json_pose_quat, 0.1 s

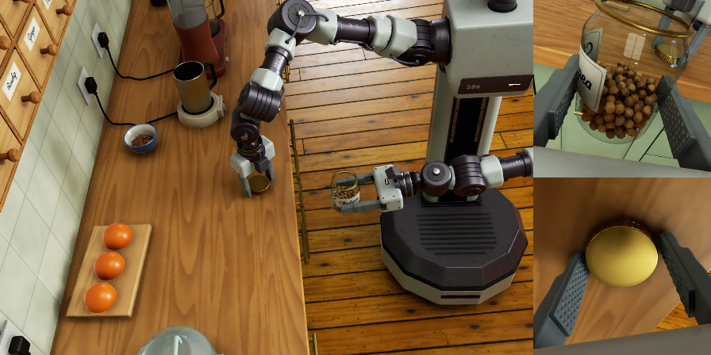R 371 -637 6, 0 0 -100, -71 71 0, 69. L 461 -418 58, 12 -99 -10, -99 -12 0, 70. Camera 1323 -406 1118, -65 -14 -74, -7 99 -13
{"right": {"position": [0.371, -0.637, 0.006], "rotation": [0.002, 0.383, -0.924, -0.002], "gripper": 0.069}, "left": {"position": [0.461, -0.418, 0.058], "rotation": [0.444, 0.557, -0.492, 0.502], "gripper": 0.070}}

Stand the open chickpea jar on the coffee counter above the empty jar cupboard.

{"right": {"position": [0.372, -0.637, 0.006], "rotation": [0.001, 0.383, -0.924, -0.001], "gripper": 0.070}, "left": {"position": [0.461, -0.418, 0.059], "rotation": [0.444, 0.556, -0.491, 0.502], "gripper": 0.060}}
